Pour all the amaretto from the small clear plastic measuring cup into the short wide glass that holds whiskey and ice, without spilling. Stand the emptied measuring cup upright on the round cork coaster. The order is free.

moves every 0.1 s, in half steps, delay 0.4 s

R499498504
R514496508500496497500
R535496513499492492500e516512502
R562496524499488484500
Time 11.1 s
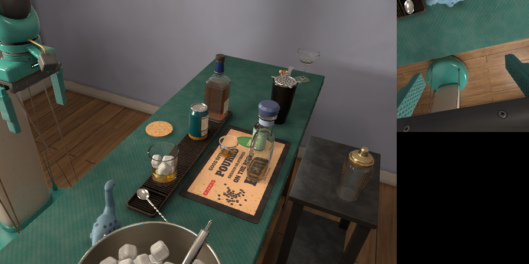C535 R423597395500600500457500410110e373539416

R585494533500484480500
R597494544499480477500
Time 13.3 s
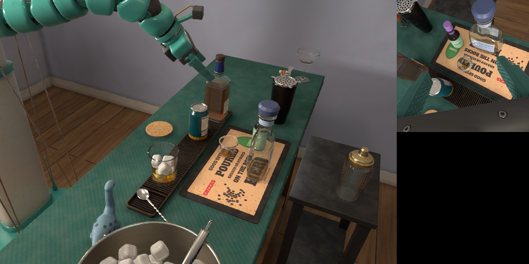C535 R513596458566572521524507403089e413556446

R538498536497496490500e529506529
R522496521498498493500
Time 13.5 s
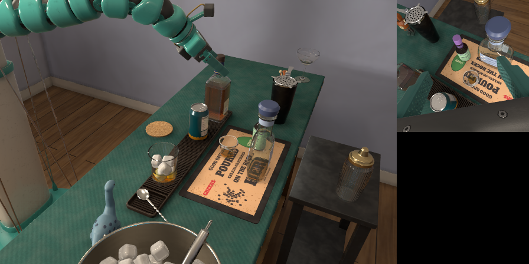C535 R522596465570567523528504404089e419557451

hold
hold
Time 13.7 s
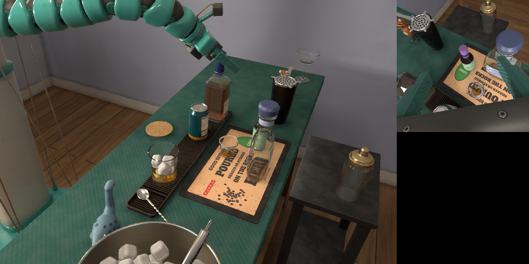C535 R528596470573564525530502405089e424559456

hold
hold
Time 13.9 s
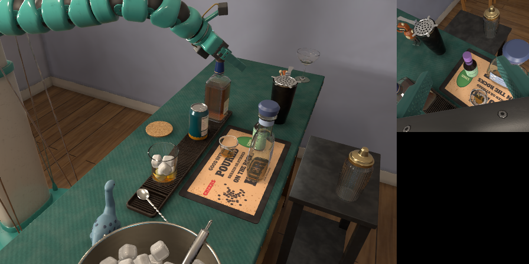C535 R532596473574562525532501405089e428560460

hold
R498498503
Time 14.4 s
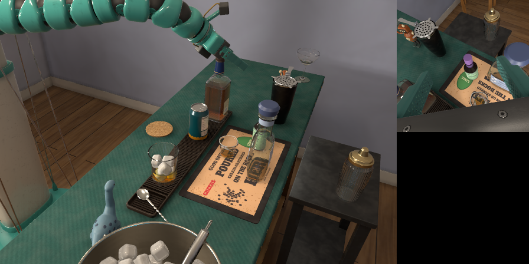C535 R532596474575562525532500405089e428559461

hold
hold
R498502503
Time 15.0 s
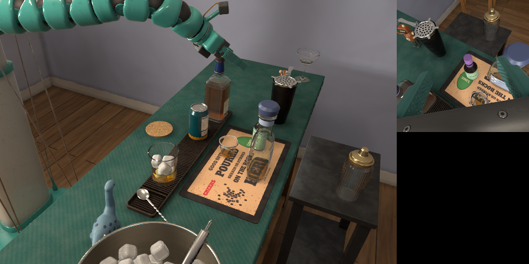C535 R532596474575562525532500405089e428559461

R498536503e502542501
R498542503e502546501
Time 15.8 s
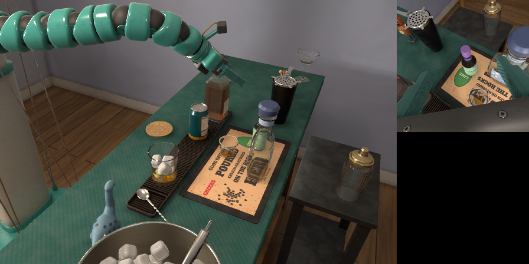C535 R532608474575562525532500405089e428571461

R498542503e502546501
R498546503e502548501
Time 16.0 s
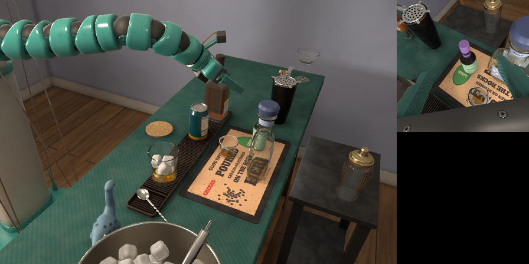C535 R532615474575562525532500405089e428577461

R498546503e502548501
R499546504e502546501
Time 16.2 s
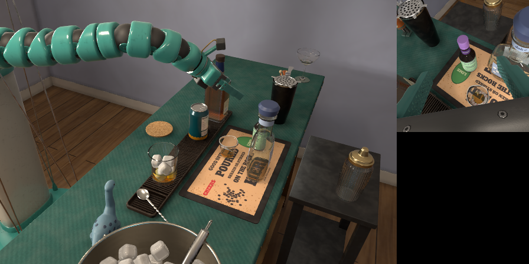C535 R532620474575562525532500405089e428582461

R499542504e502546501
R498544503e502548501
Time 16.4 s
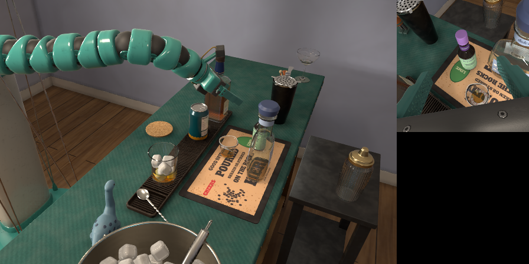C535 R532624474575562525532500405089e428587461

R498544503e502546501
R499544502e503546500
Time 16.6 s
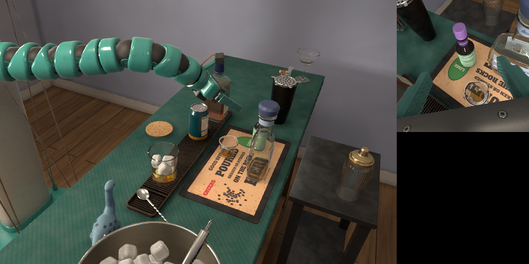C535 R532631474575562525532500405089e428592461

R498544503e502548501
R498546503e502548501
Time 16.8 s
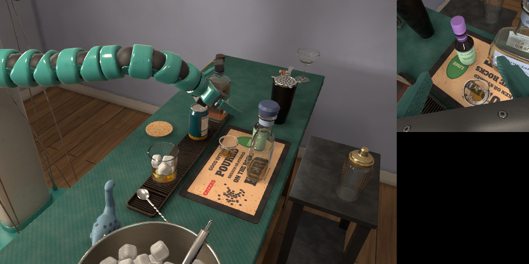C535 R532635474575562525532500405089e428597461

R499544502e502546501
R498542503e502544501
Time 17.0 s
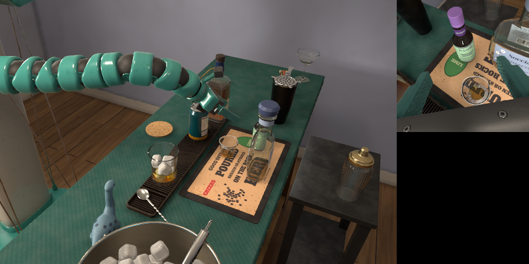C535 R532640474575562525532500405089e428602461

R498536503e502542501
R498528503e502534501
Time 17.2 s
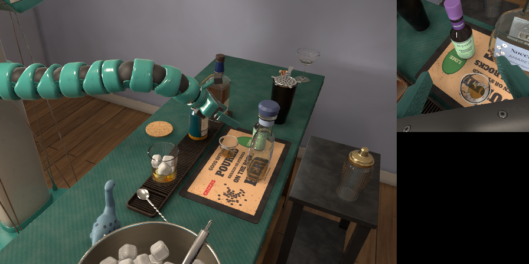C535 R532644474575562525532500405089e428607461

R499518504
R499508502
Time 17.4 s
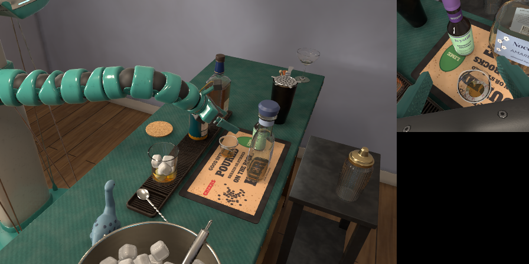C535 R532649474575562525532500405089e428612461

hold
R498502503
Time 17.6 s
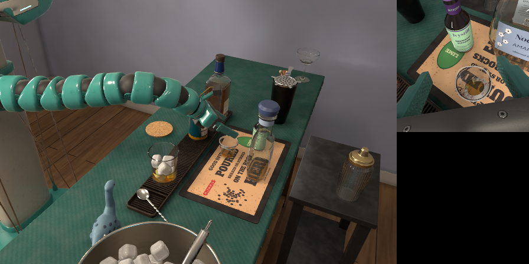C535 R532653474575562525532500405089e428617461

hold
hold
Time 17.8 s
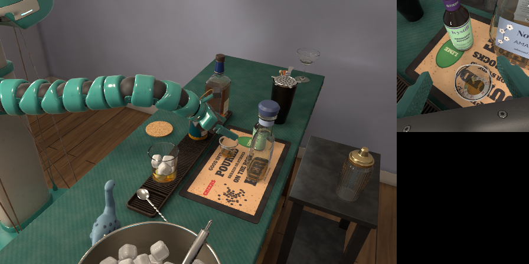C535 R532655474575562525532500405089e428619461

R503518500500500500495
R508540499
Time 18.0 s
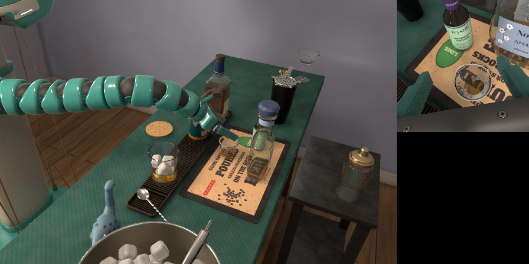C535 R532656474575562525532500405089e428619461

R510556500
R509560502
R504558501500500500495
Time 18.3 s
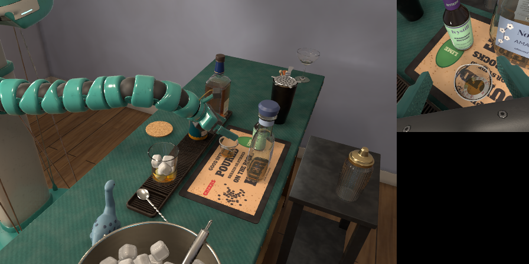C535 R532656474575562525532500405089e428619461

R502550501
R502536501498502499495
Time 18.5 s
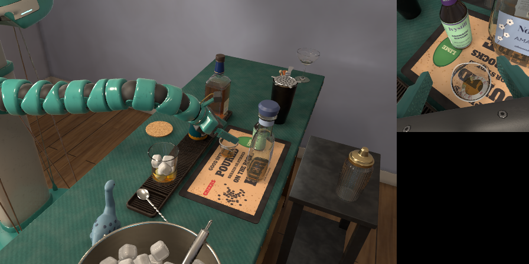C535 R533660473575562525532500405089e429622462

R500522503
R500508500
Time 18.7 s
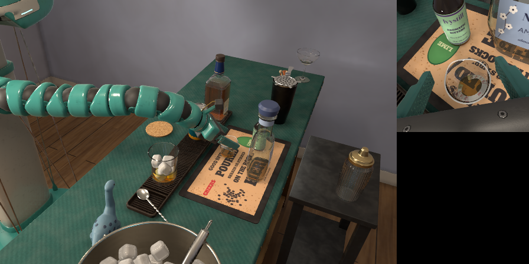C535 R535666473575562525532500405084e431626463

R499500502
R498498503500500500500
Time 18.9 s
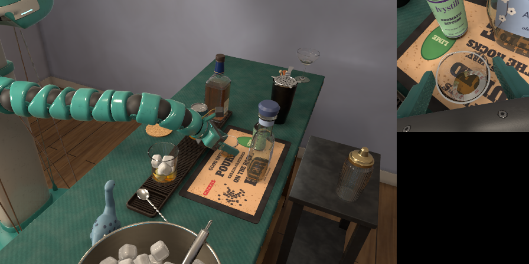C535 R535672473574562526532501405079e431630463

R496498502500500500495
hold
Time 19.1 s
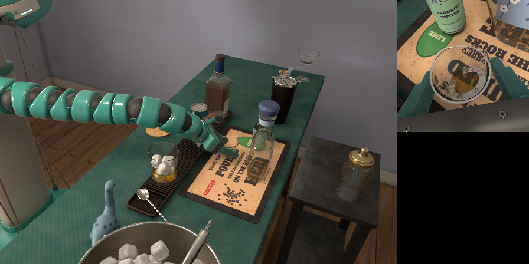C535 R535674473575562525532500405074e431632464

R499498502500500500495
hold
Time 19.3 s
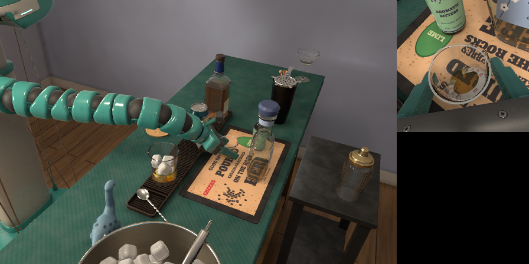C535 R536675473575562525532500405074e432632464

R498498503500500500495
hold
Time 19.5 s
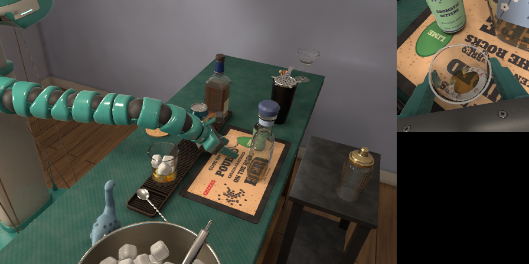C535 R535675473575562525532500405069e432632464

R496498505500500500495
hold
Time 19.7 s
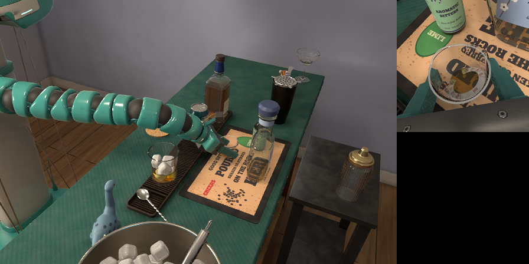C535 R535675473575562525532500405064e432632464

R498498503500500500495
hold
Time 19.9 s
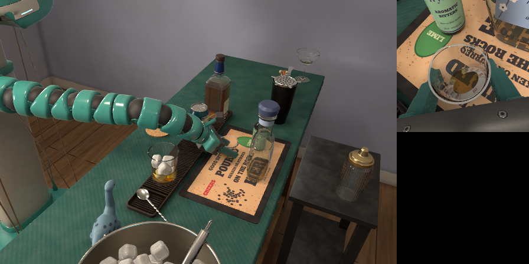C535 R536675473575562525532500405059e432632464

hold
hold
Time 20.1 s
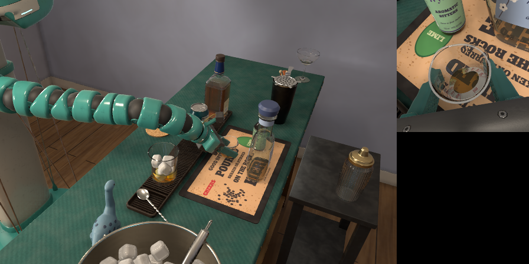C535 R536675473575562525532500405057e432632464

R495482504
R495464504
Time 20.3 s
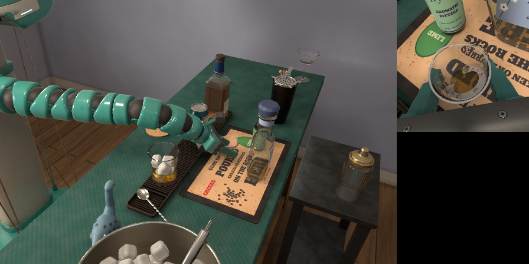C535 R536675473575562525532500405056e432632464

R491442498498500499500
R485428494e487456480
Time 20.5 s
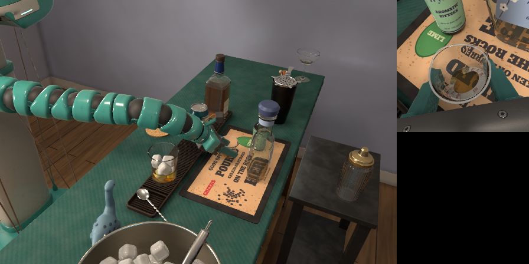C535 R536675473575562525532500405056e432631464

R475416484500506500500
R466410472500510500500
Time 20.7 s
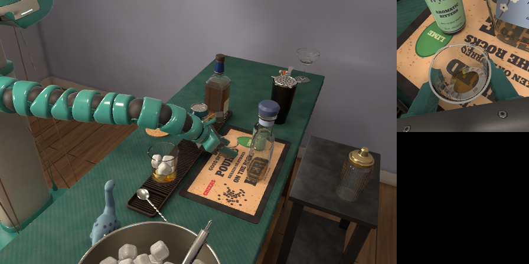C535 R535674473575562525531500405056e432631464

R456418462497514500500
R450428456493518500500
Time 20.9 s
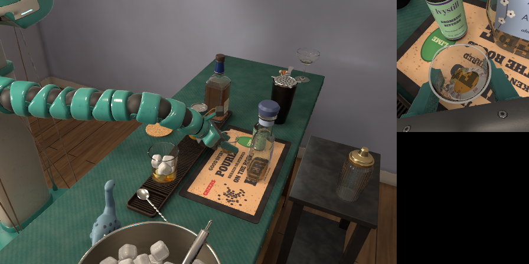C535 R535668473575561524531500405056e431628463

R444444448487518500500
R436456442480516500500
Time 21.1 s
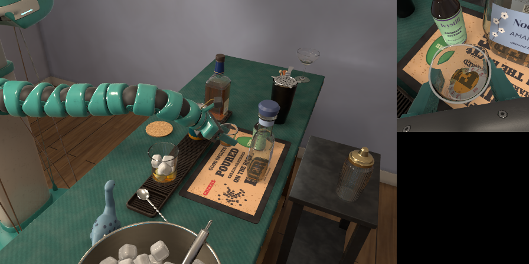C535 R534662472576561524530499405056e428622460

R429462435473514503500
R424470431471510506500
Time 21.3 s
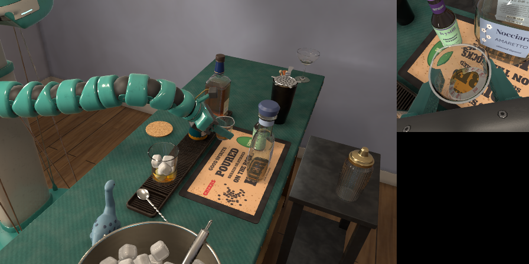C535 R529651467577562518524498403056e424617457

R426480433471506509500
R432486437471504509500e501618543
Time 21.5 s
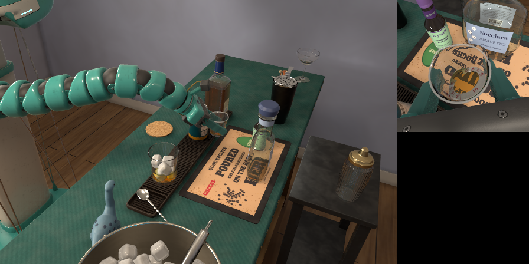C535 R523645461578562510517494402056e417613455

R428494429470504510500e512622564
R403506399467506515500e507610572
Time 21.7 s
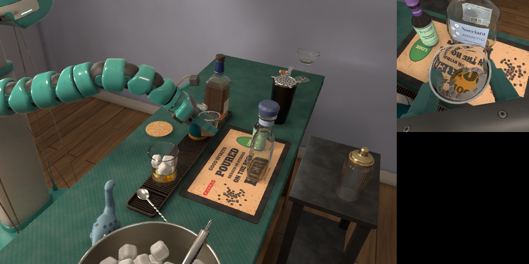C535 R516641454578562499512484402056e410609453

R379520378464506518500e499594569
R376538381466504522500e500576560
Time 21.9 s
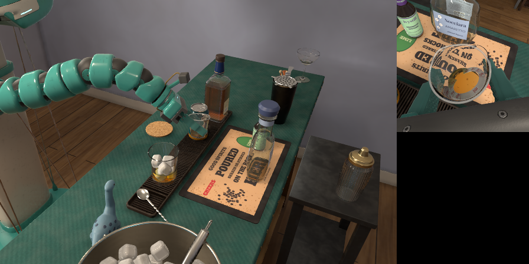C535 R509638449577563492511475404056e405610452

R393548406473500523500e505556541
R430536443481496519500e510534517
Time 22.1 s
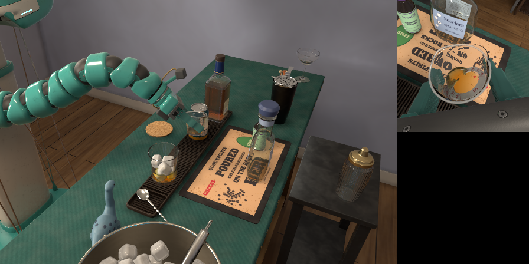C535 R507636447577563489514468406056e406618455

R464520471486494512500e512520501
R482508487
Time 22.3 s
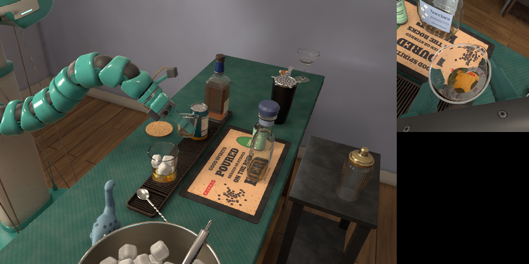C535 R501634442576563484514461409056e406625461

hold
hold
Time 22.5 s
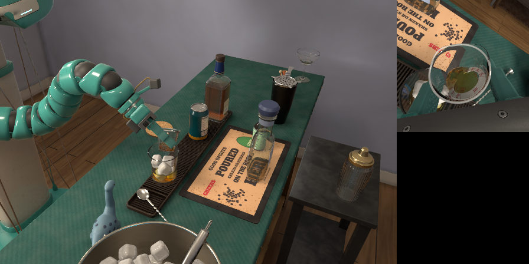C535 R486639427571566477517451415056e405632466

hold
hold
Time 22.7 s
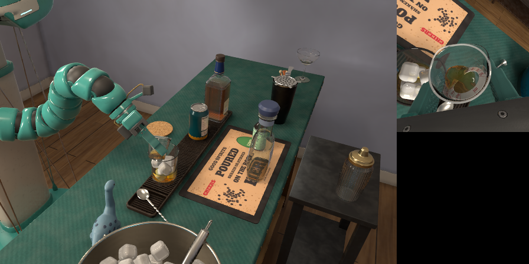C535 R482641424569568475521448417056e406634466

hold
R498498503
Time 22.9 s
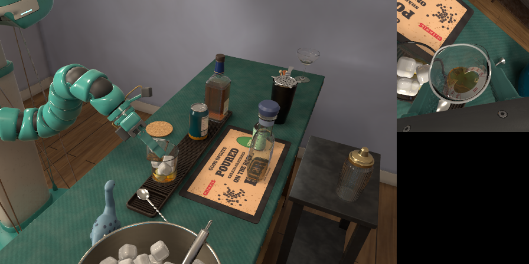C535 R482642423569568475522447418056e407634466

hold
hold
